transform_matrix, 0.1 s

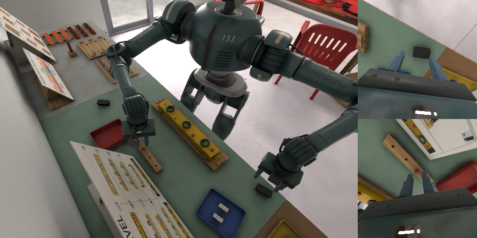R 513 -31 65, 1 2 -100, 71 -71 -1, 23. L 363 417 72, 0 -1 -100, 2 100 -1, 63. Base. Camera 763 296 707, -53 -35 -77, -59 80 5
right matrix: 0.706 0.709 0.007 0.513 0.708 -0.706 0.016 -0.031 0.016 -0.006 -1.000 0.065; gripper: 0.023
left matrix: -1.000 0.024 0.005 0.363 0.024 1.000 -0.009 0.417 -0.005 -0.009 -1.000 0.072; gripper: 0.063
base: 0.000 0.000 0.000

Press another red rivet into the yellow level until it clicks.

right matrix: 0.706 0.708 0.007 0.513 0.708 -0.706 0.016 -0.031 0.016 -0.006 -1.000 0.065
left matrix: -0.997 -0.072 0.000 0.365 -0.072 0.997 -0.002 0.431 0.001 -0.002 -1.000 0.063
